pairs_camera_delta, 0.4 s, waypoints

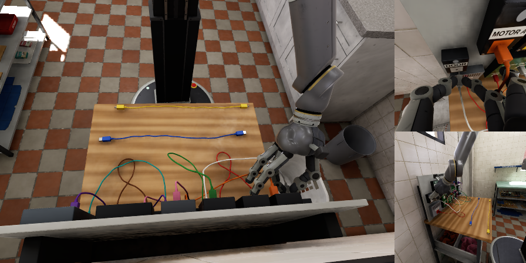R 240 145 596, -11 94 31, -99 -11 -3, 8, tips 0 -18 175, 30 95 176, 0 13 177, -30 95 176. Camera 1565, 11 -47 -88

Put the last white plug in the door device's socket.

position x=+0 y=-5 z=+3 rotation rx=+0.1 ry=-0.1 rz=-0.1 grip=-8 thumb thumb_x=+0 thumb_y=+7 thumb_z=-3 index index_x=+0 index_y=-2 index_z=+1 middle middle_x=+0 middle_y=-12 middle_z=-5 ring ring_x=+0 ring_y=+0 ring_z=+0
